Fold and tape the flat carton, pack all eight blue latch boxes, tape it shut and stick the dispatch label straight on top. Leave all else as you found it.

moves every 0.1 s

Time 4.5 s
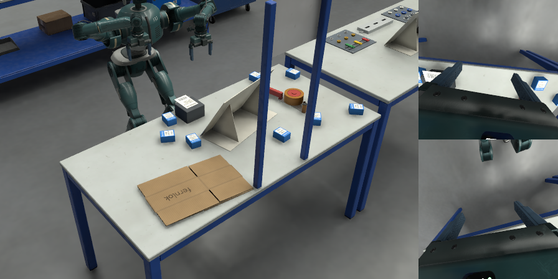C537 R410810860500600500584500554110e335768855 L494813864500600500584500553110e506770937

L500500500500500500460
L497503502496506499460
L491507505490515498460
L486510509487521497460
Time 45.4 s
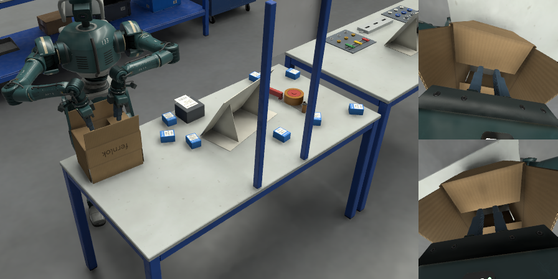C537 R372804688514599508448500586017e293768701 L398804705486599491552500415018e458754763

R515464493506500490500 L485464508494500510500
R521472489508500487500 L479472510493500513500
R525477487509500485500 L475477512491500515500
R529481485509500486500 L471481515491500515500
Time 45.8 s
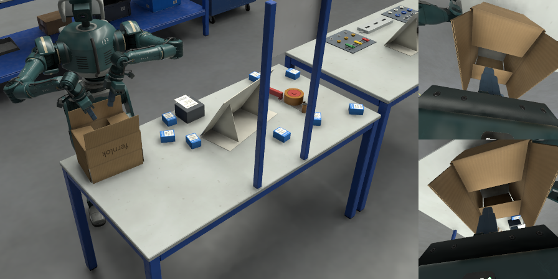C537 R380790684531593519448500585000e297766700 L390791709469593481552500415000e463752768

R532485483508500488500 L469485517493500513500
R536493480505500491500 L465492519495500509500
R537503478503501494500 L463502521496500506500e495500495
R530515479504501492500 L469515520495500507500e502508500
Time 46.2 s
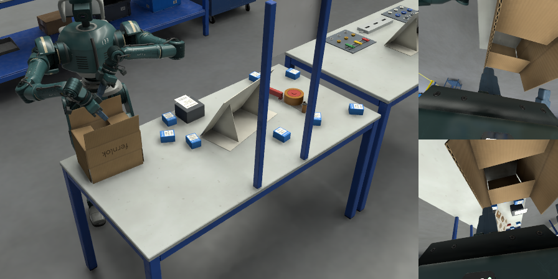C537 R394787676543586527448499585000e311765700 L375787718456586473552500415000e464753768

R520524482505501490500 L480524517494500510500e510519507
R508527489506500490500 L492525510494500511500
R500522498505500490500 L500520502495501510500
R493512508503501493500 L507512492497501506500
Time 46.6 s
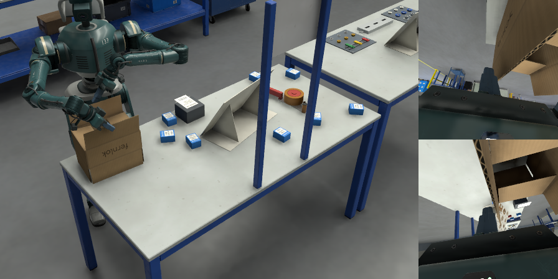C537 R399797671555576534448500585000e313773701 L371797722445576466552500415000e469762772

R489503516e474511499 L510504484498500503500
R487500520e474505499 L512500480
R487502521 L513501479
R488504521 L513504479
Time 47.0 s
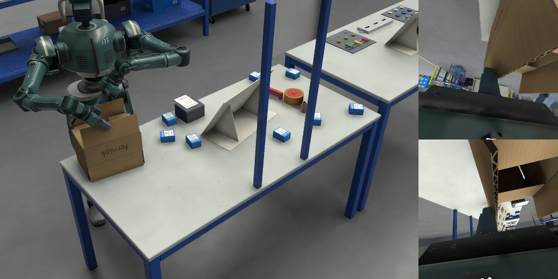C537 R395798679558575533449501586000e302777701 L375798715442574466552501414000e470765774

R487508521 L514507478
R488511521 L514511478
R489515520 L512514480
R491518519 L511517482
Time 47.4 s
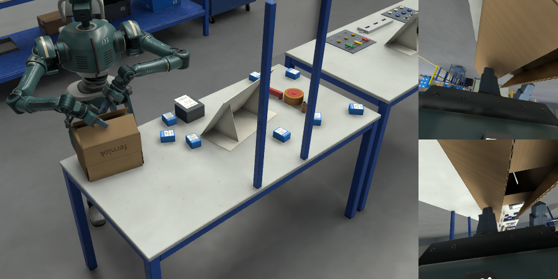C537 R390802686558574533449502586000e293781703 L379802707442574466551501414000e469769773

R492521516 L510520484
R493523512 L509522486
R494524509 L507522490
R496517506 L505516494
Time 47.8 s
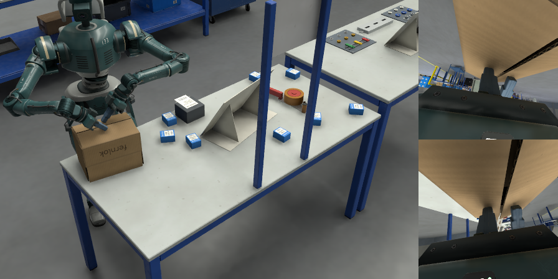C537 R387810691559574533449502586000e289786705 L382810703442574466551501414000e468774773

hold
hold
R500503501501499501500
hold
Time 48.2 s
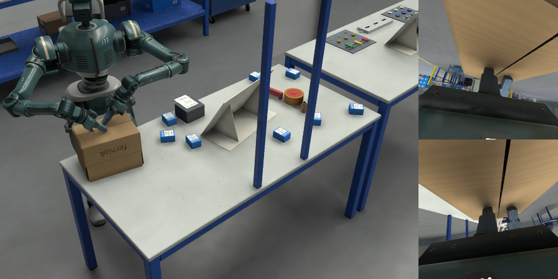C537 R387812692558574534449501586000e288787705 L382812702442574465552500414000e468775773

R500501499 L501500499
R503490495 L499490504e501488499
R507477490 L495477509
R510467484e518481492 L492469515
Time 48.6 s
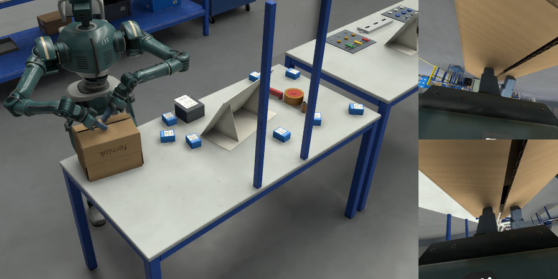C537 R388807690558574535448500586000e291785704 L382807704442574465552500415000e469771773

R510465482499499501500e520476492 L491466518
R509464482497497502500 L497464520501501499500
R506464483493495504540 L505465524501501498540
R501468485489492507540 L518471528502501496540
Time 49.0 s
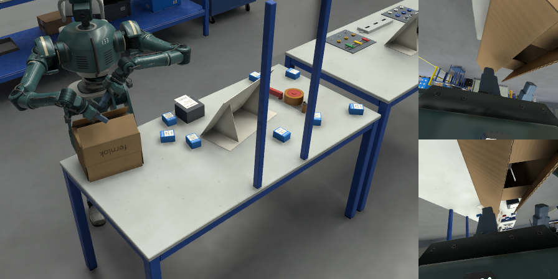C537 R391792682554577533445502583002e300774701 L381792712443575466552500414000e471763775

R497473487484488510540 L530476531503502495540
R492481489481485512540 L542482532504502494540
R489488490478483513535 L551488534504503493540
R487493490477483514500 L555492534504503493540e520495547
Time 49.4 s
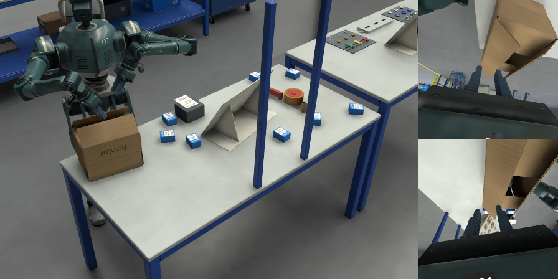C537 R388783677534592520427512568038e308761700 L398784726449581470549499413034e480759790

R487496490477482514500 L556495534504503493540e517496549
R488500490477482514500 L557498534505503492540
R488504489477482514500e500485501 L557501533505503492540
R488507489477482515500 L557504534505502492534
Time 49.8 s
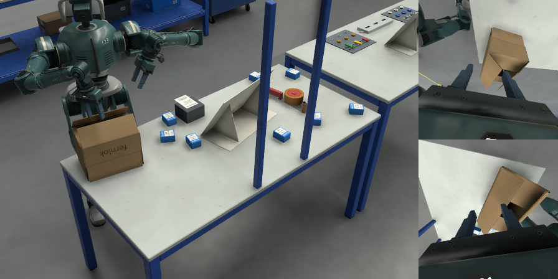C537 R383783673511599493410513541055e310754701 L421782740457587477546499411070e486758810

R488510488477482514500 L556508535504502492500
R489513489477482514500 L554514535504503493500
R490514489478484513500 L553520535505503493500
R494510493486490508500 L551525534505502493500
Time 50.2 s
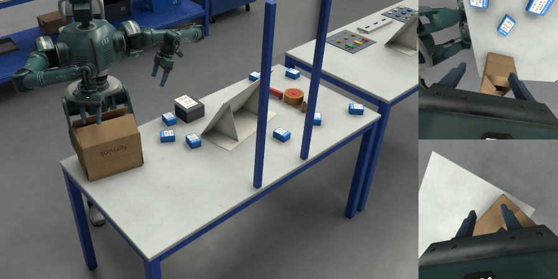C537 R378788668497592462401502513055e307753701 L445788754466592483543499410095e487761830

R498504498495496503500 L549530533504502493500
L547534532504502493500
L543534530504502493500
L527522518
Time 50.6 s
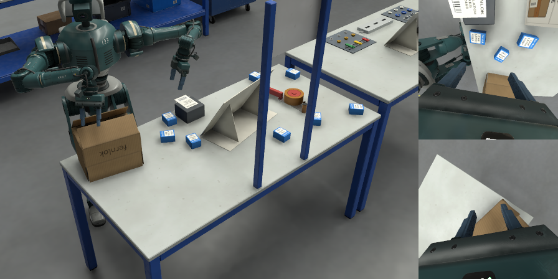C537 R378789668496590457400500510055e306753701 L465801767475596489540500408095e484763847

L510508507
hold
hold
hold
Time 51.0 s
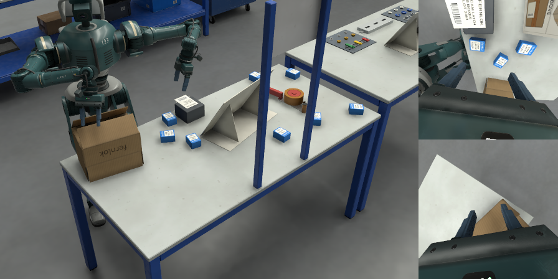C537 R377789667496590457400500510055e306753701 L467803769476597490540500408095e483763849

B500503504
B500509509
B499515516
B498521522
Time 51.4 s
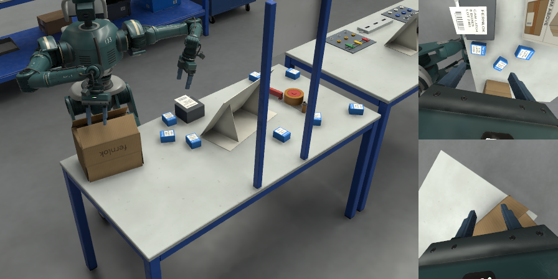C537 R386789670497590457400500507055e312753701 L472803775476597489543500410095e485763853

B498526528
B497530533
B497532536
B497534538
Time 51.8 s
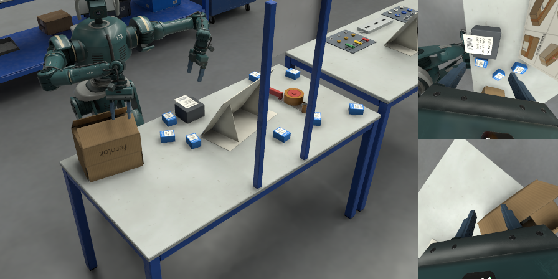C537 R411789681501590457400500497055e333753704 L487803794478597487552500414095e492763872

L500500500 B497536539
B497536539
B497534538
B497532535
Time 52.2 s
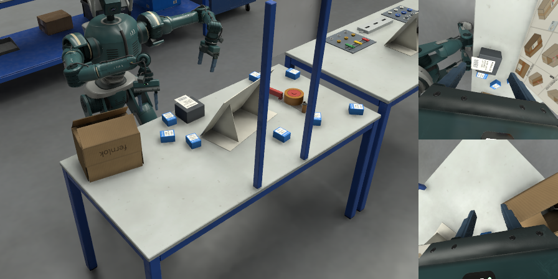C537 R439789696506590458401500485055e359753710 L501803816479596484561500421095e497763895

B497529532
B498525527
B498519522
B499513515
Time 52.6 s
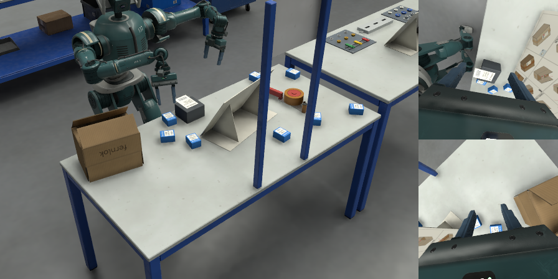C537 R456789708509590458402500478055e377753716 L509803833480596482567500426095e499763912

R499500499 B500507508
B500504504
B501505506
B503511512
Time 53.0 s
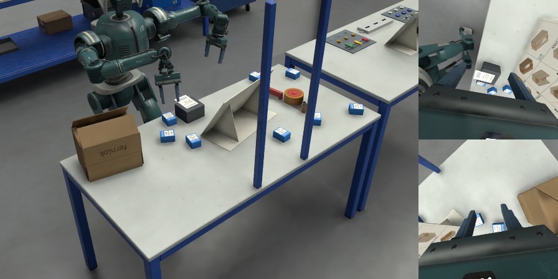C537 R460789710510590459403500476055e381753717 L510803836481597482568500427095e499763916

B505518519
B506524525
B507528531
B508532535
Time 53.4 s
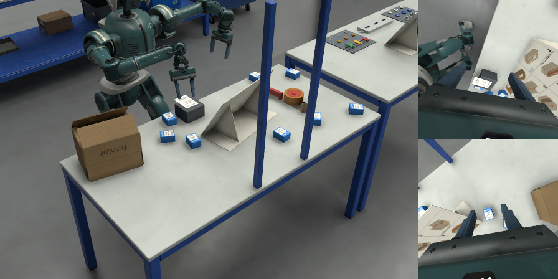C537 R480789722514590460405500468055e398753722 L520803851482597481574500433095e502763928

B509535538
B509536539
B508536539
B508535538
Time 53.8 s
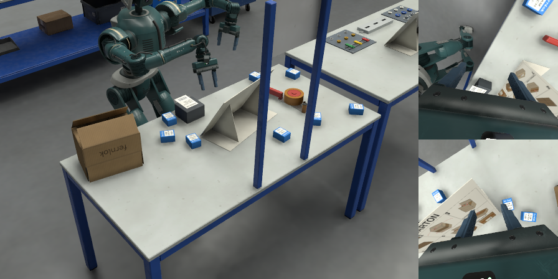C537 R506789741518590461409500458055e424753732 L531803874485597479581500442095e504763948

B508533535
B507529532
B506525527
B505519522
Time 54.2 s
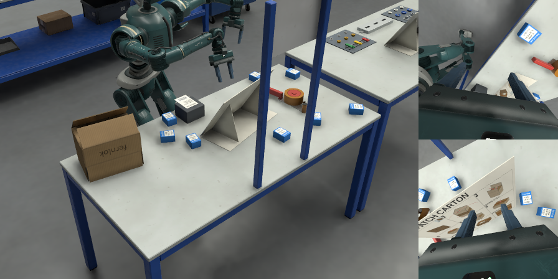C537 R525789758521590463414500450055e446753742 L538803893487596477586500449095e504763966

B504514515
B502507508
B502504504
B504506508
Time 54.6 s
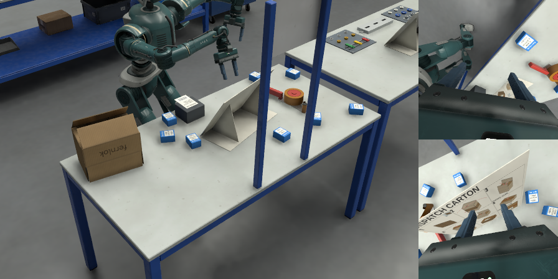C537 R530789763523590464415500448055e453753746 L539803898487597477587500451095e504763971

B507512516
B511519524
B514526532
B517531538
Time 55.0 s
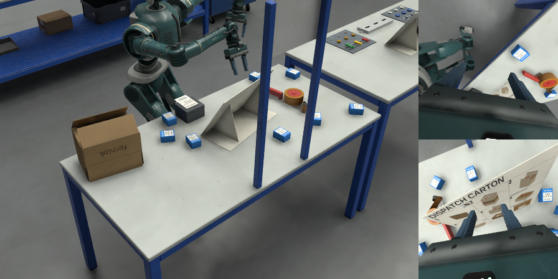C537 R546789777525590466419500441055e467753752 L545803912489597477591500458095e504763980

B519534542
B520535544
B520536545
B519535544
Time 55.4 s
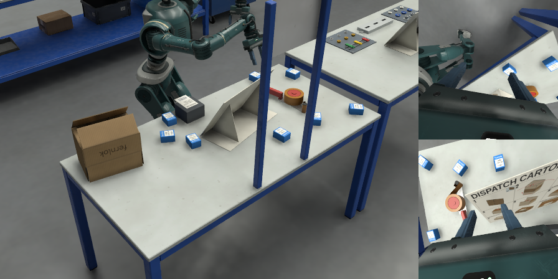C537 R570789803529590469428500431055e495753768 L552803937492597475596500471095e503763999

B517533541
B516529537
B514524531
B510518523
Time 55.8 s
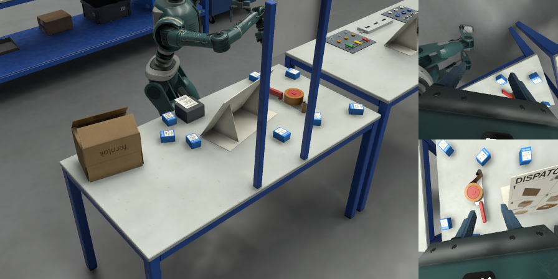C537 R587789826532590472435500424055e517753785 L555803958495596474598500481095e499763999

B506512515
B503505507
hold
hold
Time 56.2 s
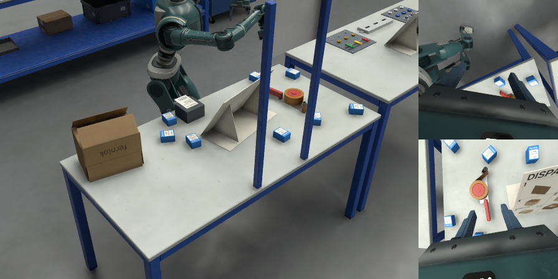C537 R590789830533590473437500423055e523753790 L555803961495597474598500483095e498763999

hold
hold
hold
hold
R512524495
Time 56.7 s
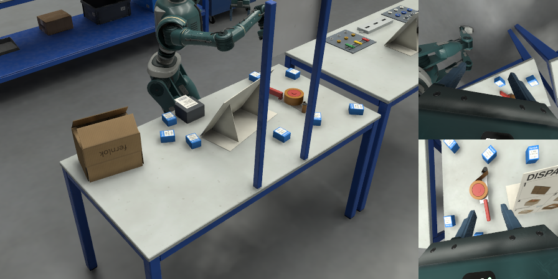C537 R590789830533590473437500423055e522753789 L555803961495597474598500483095e498763999

R524549489500501500500
R529562486500502501500
R529560487
R528559488500501500500
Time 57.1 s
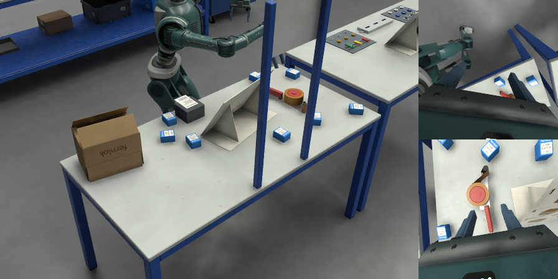C537 R601811825532591473435500424055e525764792 L555803961495597474598500483095e498763999

R526556488
R516535492500501499500
R506513497
hold
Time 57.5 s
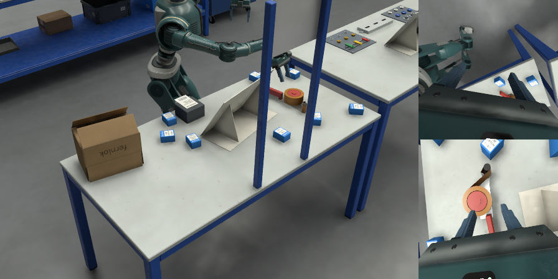C537 R608826822531591472434500425055e527772796 L555803961495597474598500483095e498763999

hold
R495515508505499505500
R490529515509499511500e504510510
R488535518511499513500
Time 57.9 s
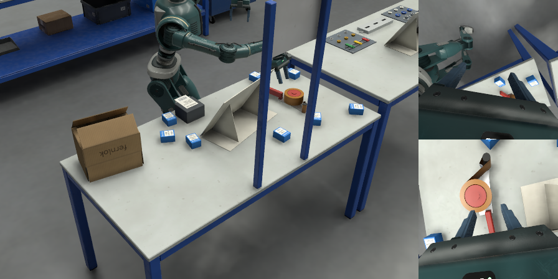C537 R606832825525594479434500424055e527774798 L555803961495597474598500483095e498763999

R488533518511500513500
R487533518511500513500
R488532516510499512500
R490530513508499510500
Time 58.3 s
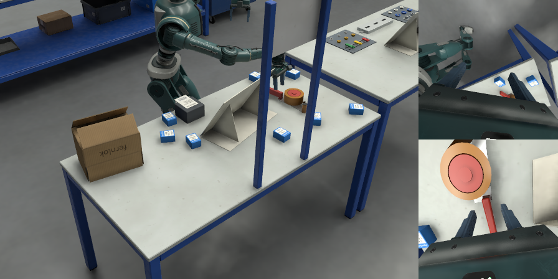C537 R601846833507600494435500424055e529781805 L555803961495597474598500483095e498763999

R493527510506500507500
R496524505503500503500
R499522501501500501500
R500521500
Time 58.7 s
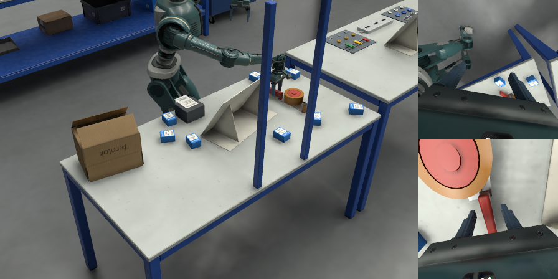C537 R599857835500600500435500424055e529787810 L555803961495597474598500483095e498763999

R500518500
R500511500
hold
hold
